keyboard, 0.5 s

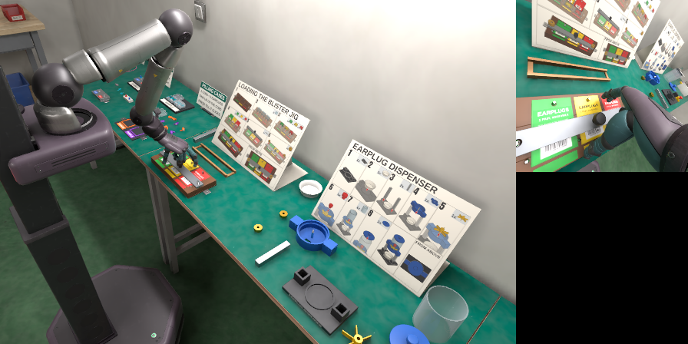R -265 822 1089, -1 100 0, 100 1 -1, 96, tips 15 -12 123, 24 106 124, 6 107 125, -10 40 66, -21 39 58. Base. Camera 1683, 3 62 79, 100 -5 0

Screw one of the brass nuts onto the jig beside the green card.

> d13 r8 s11 q3 x25 thumb 0 19 1 index 0 -16 1 middle 0 -16 0
